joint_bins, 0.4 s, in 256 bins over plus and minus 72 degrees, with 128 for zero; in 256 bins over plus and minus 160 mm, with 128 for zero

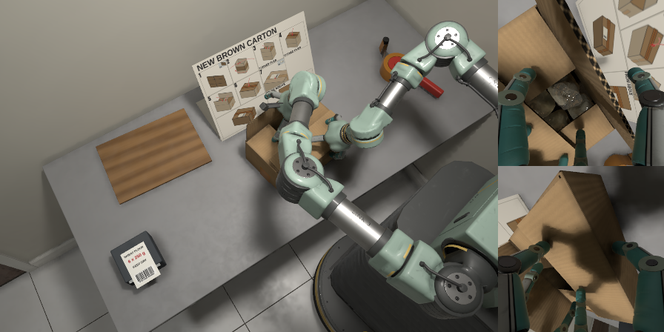R joints 97 10 -117 109 -146 84 148, 515 -5 140, 47 -1 -88, -41 88 -23, 104, tips 0 -60 147, 52 30 147, -53 30 146. L joints 91 11 -102 69 -122 83 34, 648 40 167, 28 -1 -96, 96 -5 28, 142, tips 0 82 146, 70 -40 147, -70 -41 147. Torso joints 420. Base. Camera 248 560 1252, 29 -27 -92, -68 -73 0

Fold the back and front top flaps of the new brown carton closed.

128 128 128 128 128 128 128 188 128 128 128 128 128 128 128 128 129 132 137 127 135 138 130 98 255 128 128 129 129 128 128 128 128 128 128 128 128 128
